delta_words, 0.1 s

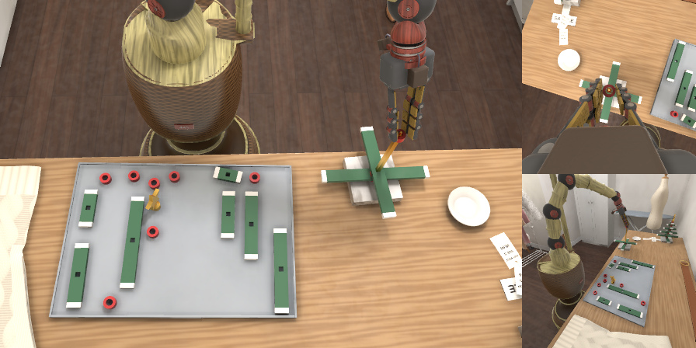R 333 821 502, 17 90 -41, -93 0 -37, 27. Base. Camera 1080, 3 90 43, 100 -4 0

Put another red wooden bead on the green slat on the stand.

R left 1 down 26 away 1 tipleft 1 close 26 B500500500
